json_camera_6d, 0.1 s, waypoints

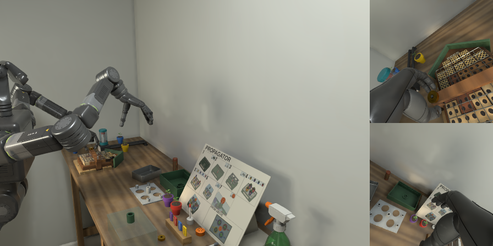R -207 -2 1342, 1 97 25, 93 -10 35, 96, tips 15 -12 123, 21 106 124, 4 106 125, -13 107 122, -28 104 102. L -577 152 1959, 1 97 25, -80 15 -58, 37, tips 15 -21 124, 24 -73 125, 6 -72 125, -10 -40 66, -21 -39 60. Base. Camera 713, -1 -97 -25
{"right": {"position": [-0.207, -0.002, 1.342], "rotation": [-0.368, -0.227, 0.902, 0.930, -0.101, 0.354], "gripper": 0.096, "thumb": [0.015, -0.012, 0.123], "index": [0.021, 0.106, 0.124], "middle": [0.004, 0.106, 0.125], "ring": [-0.013, 0.107, 0.122], "little": [-0.028, 0.104, 0.102]}, "left": {"position": [-0.577, 0.152, 1.959], "rotation": [0.597, 0.195, -0.778, -0.802, 0.152, -0.578], "gripper": 0.037, "thumb": [0.015, -0.021, 0.124], "index": [0.024, -0.073, 0.125], "middle": [0.006, -0.072, 0.125], "ring": [-0.010, -0.040, 0.066], "little": [-0.021, -0.039, 0.060]}, "base": [0.000, 0.000, 0.000]}

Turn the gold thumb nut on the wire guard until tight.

{"right": {"position": [-0.207, -0.002, 1.343], "rotation": [-0.368, -0.227, 0.902, 0.930, -0.100, 0.355], "gripper": 0.096, "thumb": [0.015, -0.012, 0.123], "index": [0.021, 0.106, 0.124], "middle": [0.004, 0.106, 0.125], "ring": [-0.013, 0.107, 0.122], "little": [-0.028, 0.104, 0.102]}, "left": {"position": [-0.577, 0.152, 1.959], "rotation": [0.952, 0.067, -0.297, -0.305, 0.234, -0.923], "gripper": 0.038, "thumb": [0.015, -0.020, 0.124], "index": [0.024, -0.073, 0.125], "middle": [0.006, -0.072, 0.125], "ring": [-0.010, -0.040, 0.066], "little": [-0.021, -0.039, 0.060]}, "base": [-0.001, 0.000, 0.000]}
